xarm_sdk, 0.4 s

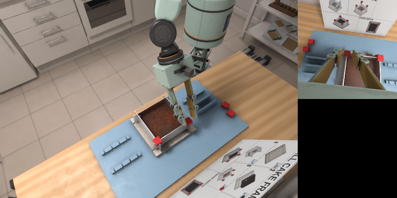R 184 -835 117, 44 -23 -87, -47 -88 0, 44. Base. Camera 273 -1250 793, -32 50 -81, 88 48 -5
arm.set_servo_cartesian([184.3, -835.0, 116.9, 180.0, -30.0, -28.0])
arm.set_gripper_position(213)
base.move(0.0, 0.0, 0.0)

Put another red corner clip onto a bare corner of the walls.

arm.set_servo_cartesian([227.3, -789.1, 125.1, 180.0, -31.1, -26.6])
arm.set_gripper_position(227)
base.move(0.0, -0.1, 0.0)
